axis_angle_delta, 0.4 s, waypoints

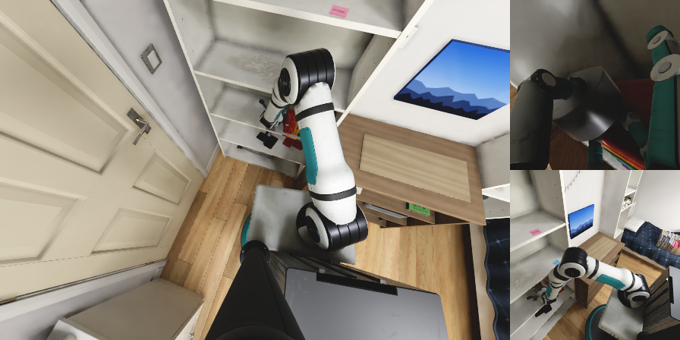R 679 180 78, 69 -13 -71, -18 -98 0, 42, tips 0 -31 146, 89 -29 146, 16 22 146, -16 23 146, -89 -29 145. Base. Camera 0 198 904, 36 5 -93, 16 -99 0

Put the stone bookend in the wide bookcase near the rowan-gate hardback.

position: 3.4 -0.5 -0.5; rotation: 0.38 -0.90 0.20 0.3; gripper: 2.6; thumb: 0.0 3.0 -1.8; index: 0.0 0.0 0.0; middle: 0.3 -2.9 -1.3; ring: -0.2 -1.9 -0.7; little: -0.1 -0.1 0.0
base: 0.0 0.0 0.0
